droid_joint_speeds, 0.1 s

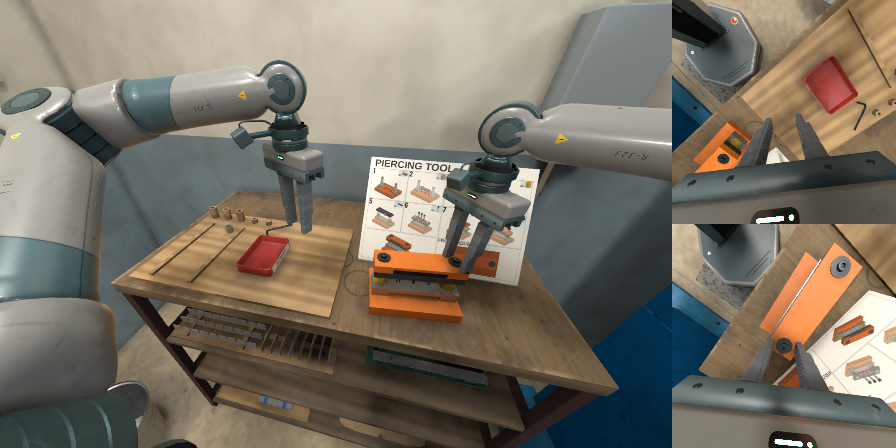R joints 113 25 -96 101 -69 90 -55, 563 -74 137, 0 0 -100, 77 64 -1, 39. L joints 123 51 -99 114 -64 97 -138, 499 267 185, 0 0 -100, 38 93 0, 42. Torso joints 577. Base. Head 22 33. Camera 138 36 462, 77 30 -55, 37 -93 0

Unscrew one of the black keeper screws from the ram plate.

[0.22, -0.01, -0.31, 0.06, 0.13, -0.26, 2.00, 0.70, 0.00, 0.00, 0.00, 0.01, 0.00, -0.01, 0.00, 0.67, 0.004, 0.000, 0.000, 0.00, 0.00, 0.00]
